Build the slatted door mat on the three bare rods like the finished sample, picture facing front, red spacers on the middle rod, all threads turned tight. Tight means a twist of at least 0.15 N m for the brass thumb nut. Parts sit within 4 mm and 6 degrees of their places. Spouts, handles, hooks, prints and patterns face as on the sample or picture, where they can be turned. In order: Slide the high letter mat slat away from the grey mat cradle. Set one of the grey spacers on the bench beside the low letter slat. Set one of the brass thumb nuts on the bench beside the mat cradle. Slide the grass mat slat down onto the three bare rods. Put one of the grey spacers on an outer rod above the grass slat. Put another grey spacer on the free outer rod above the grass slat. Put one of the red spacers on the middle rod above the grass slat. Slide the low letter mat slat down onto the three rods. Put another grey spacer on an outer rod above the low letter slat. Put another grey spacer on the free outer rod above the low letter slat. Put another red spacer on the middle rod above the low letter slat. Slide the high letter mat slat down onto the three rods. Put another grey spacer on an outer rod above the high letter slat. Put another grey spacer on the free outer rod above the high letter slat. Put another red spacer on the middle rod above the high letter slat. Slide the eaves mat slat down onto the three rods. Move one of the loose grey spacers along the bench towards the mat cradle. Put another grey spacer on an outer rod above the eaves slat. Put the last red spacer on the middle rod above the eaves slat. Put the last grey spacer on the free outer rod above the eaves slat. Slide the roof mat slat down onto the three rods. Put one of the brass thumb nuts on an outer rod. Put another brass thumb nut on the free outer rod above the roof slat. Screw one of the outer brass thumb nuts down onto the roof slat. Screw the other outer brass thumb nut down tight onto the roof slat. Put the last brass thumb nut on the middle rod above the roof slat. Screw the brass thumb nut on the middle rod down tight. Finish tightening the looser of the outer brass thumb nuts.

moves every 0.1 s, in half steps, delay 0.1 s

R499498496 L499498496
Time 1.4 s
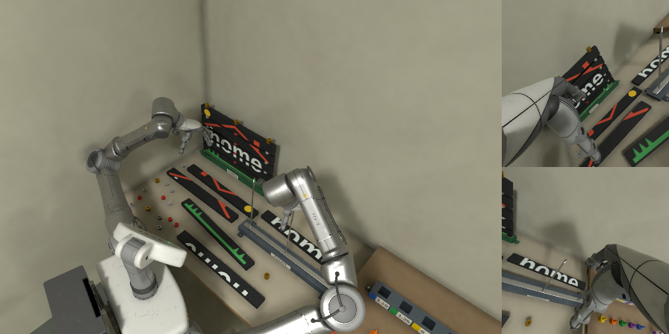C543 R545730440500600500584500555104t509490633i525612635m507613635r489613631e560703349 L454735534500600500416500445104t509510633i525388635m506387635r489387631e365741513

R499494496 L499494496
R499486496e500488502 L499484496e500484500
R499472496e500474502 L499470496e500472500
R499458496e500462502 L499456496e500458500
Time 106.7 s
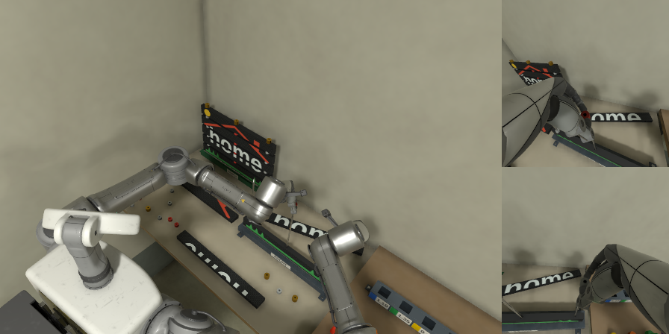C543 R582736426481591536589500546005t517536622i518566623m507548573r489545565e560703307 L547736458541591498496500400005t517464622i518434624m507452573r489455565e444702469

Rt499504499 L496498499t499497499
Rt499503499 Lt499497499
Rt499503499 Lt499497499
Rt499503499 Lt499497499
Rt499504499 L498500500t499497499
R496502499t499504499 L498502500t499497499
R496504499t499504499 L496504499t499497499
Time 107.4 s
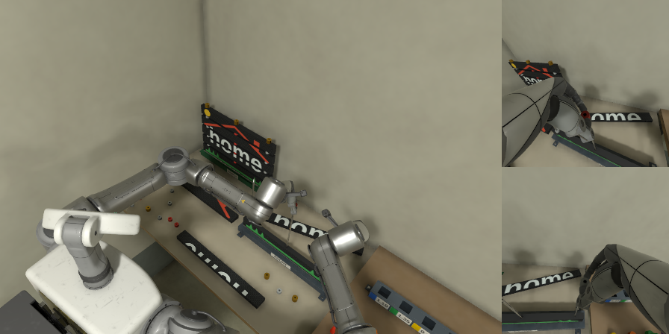C543 R582736426481591536589500546005t517536622i518566623m507548573r489545565e560703307 L547736458541591498495500400005t517464622i518434624m507452573r489455565e444702469

R496508499t499503499 L496508499t499497499
R498512500t499503499 L496512499t499497499
R498516500t499503499 L498516498t499497499
R498524498t499504499 L498524498t499497499
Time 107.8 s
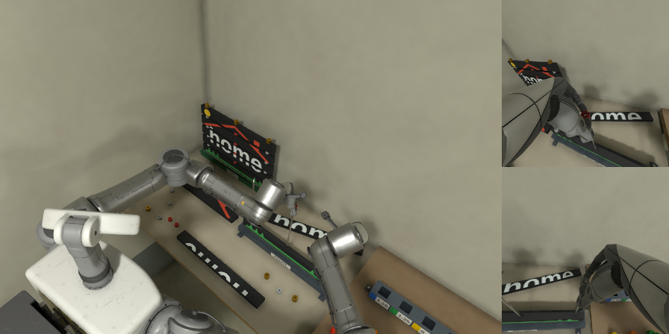C543 R582739426481591536589500546005t517536622i518566623m507548573r489545565e560705306 L547739458541591498495500400005t517464622i518434624m507452573r489455565e444704469

R496540499t499504499 L496542499t499497499
R496562499t499503499 L496562499t499497499
R496584501t499503499 L496584501t499497499
R498598498t499503499 L498596502t499497499e505554495
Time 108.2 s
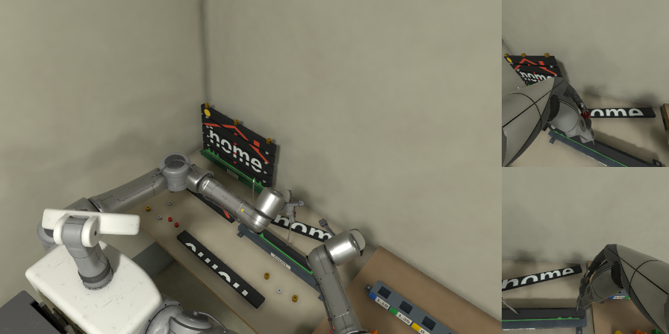C543 R582752426481591536589500546005t517536622i518566623m507548573r489545565e560710306 L547752458541591498495500400005t517464622i518434624m507452573r489455565e444712469

R498604498t499503499 L498604500t499497499e505552493
R496604499t499503499 L496604499500500500500t499497499e502556491
R496606499t499503499e498564509 L496606499t499497499e503564487
R496602499t499504499 L496602501t499497499e501560485
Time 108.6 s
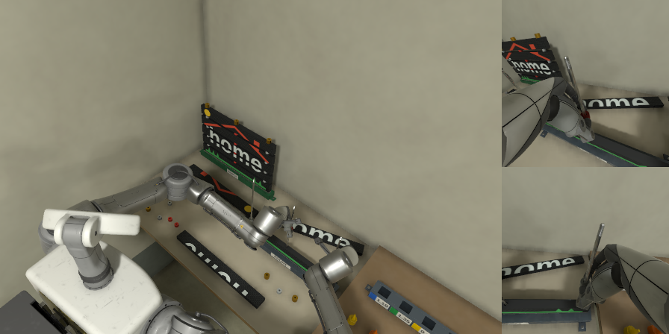C543 R582777426481591536589500546005t517536622i518566623m507548573r489545565e560722306 L548777458540592498496500400005t517464622i518434623m507452573r489455565e444724468

R496598501t499503499 L496598499t499497499e502558483
R498586498t499503499 L496586501t499497499e500552484
R498566498t499503499 L498566500t499497499e502540483
R496542499t499503499 L498542498t499497499
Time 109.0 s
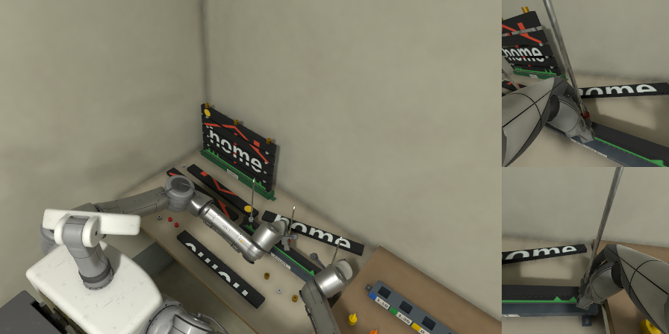C543 R582793426481591536589500546005t517536622i518566624m507548573r489545565e559734307 L548793458540592498495500400005t517464622i518434623m507452573r489455565e443734465

R496522499t499503499 L496522499t499497499
R498508500t499502499i500498499 L496508501t499498500i500502500
R498500500t500501500i500499500 Lt500499500i500501500
Rt500499500i500501500 Lt500501500i500499500
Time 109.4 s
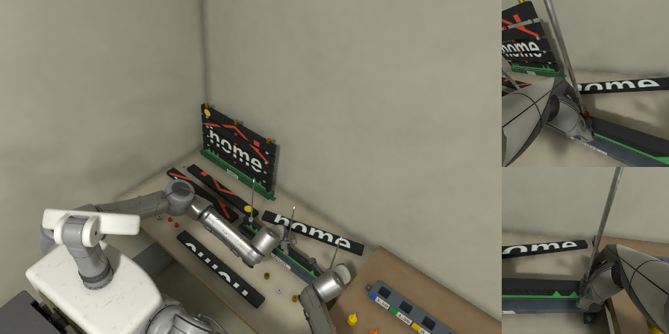C543 R582796426481591536589500546005t517536622i518567624m507548573r489545565e558737308 L547796458540591498496500400005t517464622i518433624m507452573r489455565e443736465

L498498498
Rt500499500i500501500 Lt500501500i500499500
Rt500499500i500501500 Lt500501500i500499500
Rt499496500i499504500 Lt499504500i499496500
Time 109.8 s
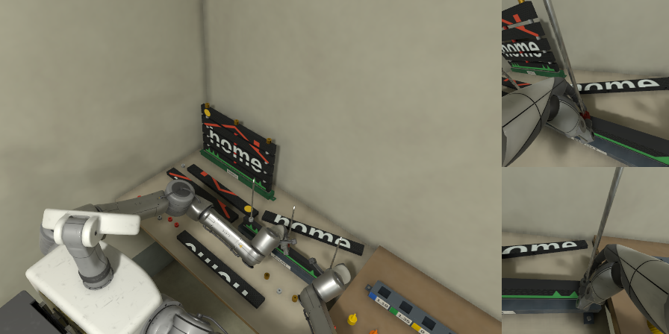C543 R582796426481591536589500546008t517534622i518568624m507548573r489545565e558737308 L548796458540591498496500400007t517466622i518432624m507452573r489455565e443736465

Rt499494500i499505500m500500503r500499503 Lt499505500i499495500m500500503r500501503
Rm500499505r500499504 Lt499505500m500501505r500501504
Rm500499505r500499505 Lm500500505r500501504
Rm500500504 Lm500500504r500500503
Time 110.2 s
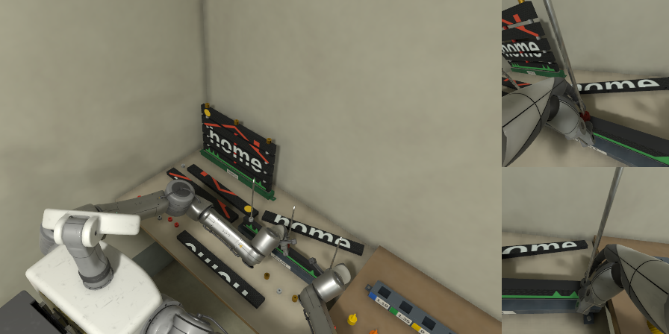C543 R582796426481591536589500546015t516529622i517573624m507547578r489544569e558737308 L548796458540591498496500400014t516471622i517427624m507453578r489456569e443736465

Rr500500502
hold
Lr500500501
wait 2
R499486494 L492486500
R502474489 L486472501
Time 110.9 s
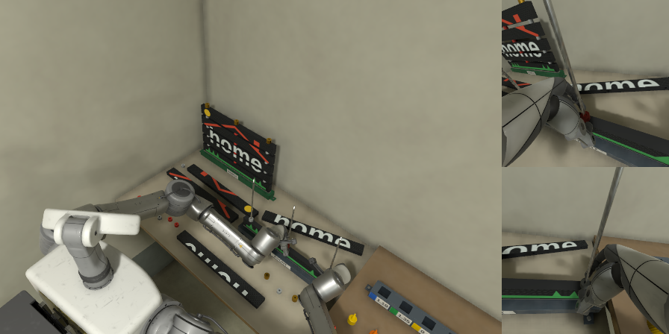C543 R582795426481591536589500546016t516529622i517573624m507547580r489544571e558736307 L547796458540591498495500400015t516471622i517427624m507453580r489456571e443736465

R505460485 L480460501
R506454482 L478454501
R505460485 L482462500e495476513
R502472489 L486472501
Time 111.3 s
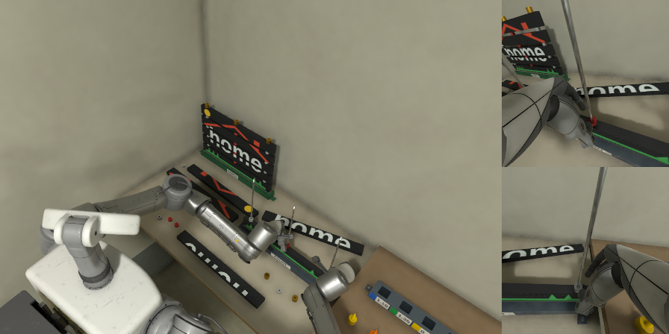C543 R583787423481591536589500546016t516529622i517573624m507547580r489544571e559729304 L544787458541591498496500400015t516471622i517427624m507453580r489456571e441732469

R501486494
R500494498
L498498498
hold
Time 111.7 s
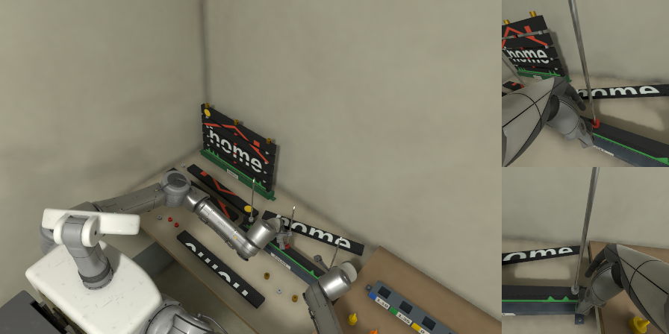C543 R584786422481591536589500546016t516529622i517573624m507547580r489544571e559727304 L543786458540591498496500400015t516471622i517427624m507453580r489456571e440730470

hold
Lt499503503i500495504m499500505r500501501
Lt497513510i501483511m499497522r499502514
Lt494527512i501471511m497474545r498492539
Lt494531508i506470506m499450547r497452557
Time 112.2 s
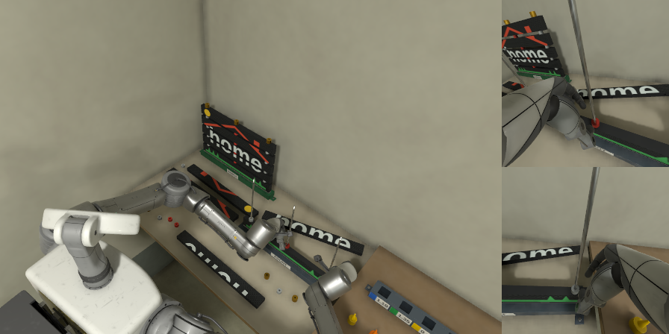C543 R584786422481591536589500546016t516529622i517573624m507547580r489544571e559727304 L543786458540591498496500400040t513485632i518408635m506449605r489459589e440730470

Lt496525501i506483501m500440530r498433544
Li506491499m502466511r500442518
Lt499506498m502481500r503475501
Lm501492499r502490498
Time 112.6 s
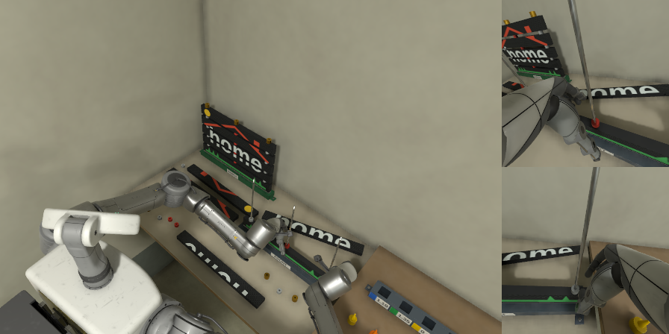C543 R584786422481591536589500546016t516529622i517573624m507547580r489544571e559727304 L543786458540591498496500400101t509509633i525390636m506393636r488391632e440730470

hold
Rt499497503i500504504m500500505
Rt497487510i501516511m499505525
Rt494473512i504529512m498530547
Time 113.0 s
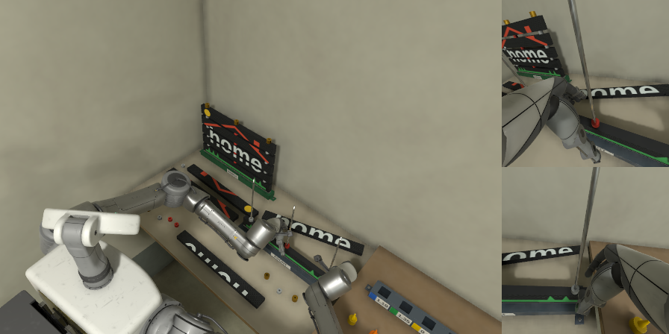C543 R584786422481591536589500546023t515524627i517580630m507547588r489544571e559727304 L543786458540591498496500400104t509510633i525389635m507387635r489387631e440730470

Rt494469507i506531505m499554546
Rt496475500i506518500m500557528
Rt498487498i505509498m502535507
Rt499494499i503504499m502517501
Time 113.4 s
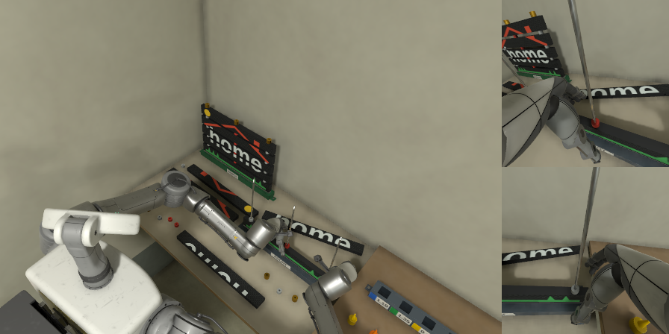C543 R584786422481591536589500546100t509492633i524610635m506606635r489544571e559727304 L543786458540591498496500400104t509510633i525389635m507387635r489387631e440730470

hold
hold
L480502494501506504500t501495501i500499500m500503500r500502500
L460506487504514507500t501491501i500503500m500506500r500505500
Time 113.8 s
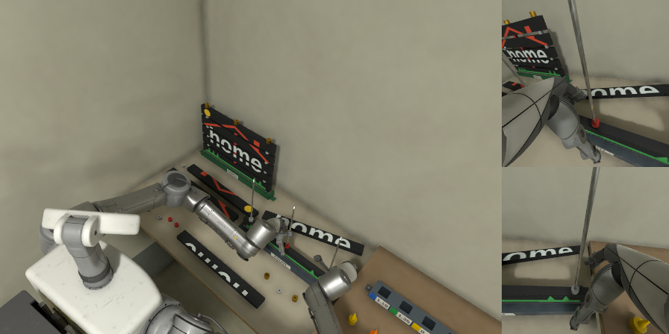C543 R584786422481591536589500546104t509490633i526612635m507613635r489544571e559727304 L542786458539592498494500400104t509509633i525389635m507388635r489388631e440730471

L438512479505522511500t502489501i500507500m500509500r500508500
L422516473506528517500t502489500i500510500m500510500r500510500e463492535
L411518469508532519500t502490500i500510500m500511501r500510500e459486538
L408518466508534519500t502490500i500510500m500511501r500511500e459486536
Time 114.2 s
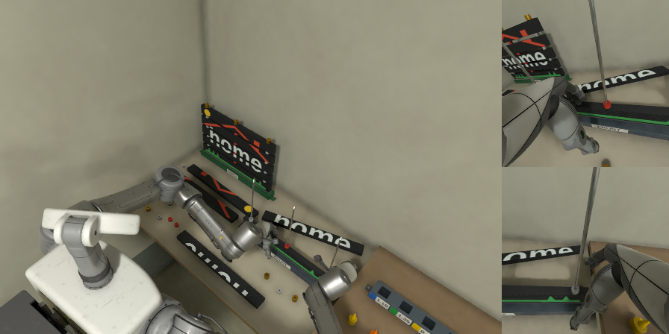C543 R584786422481591536589500546104t509490633i526612635m507613635r489544571e559727303 L527790453529596496475504403079t511495634i525400636m506400635r489399631e432729478

L408520466507534521500t501494500i500510500m500511500r500511500e462488531
L406520466507534521500t501495500i500504500m500505500r500505500e464484529
L406520466507534521500i500504500m500504500r500505500
L408520464507534521500t500497500i500501500m500501500
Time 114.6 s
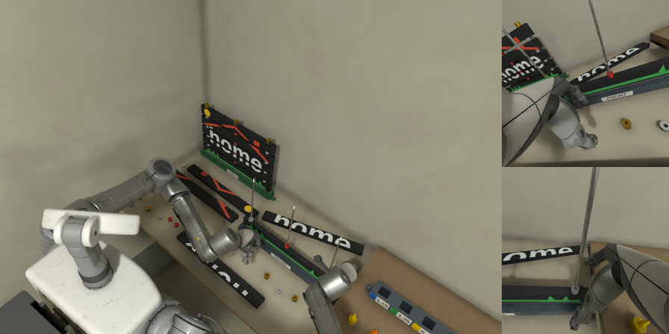C543 R584786422481591536589500546104t509490633i526612635m507613635r489544571e559728303 L505795445513599497449504414062t512488634i525409636m506410636r489409631e423726485

L412520467507532521500t500488499i500507499m500504499
L420518471506530519500t500499500i500502500m500501500e479484515
L437514477506522515500t500502500
L458508485504514509500
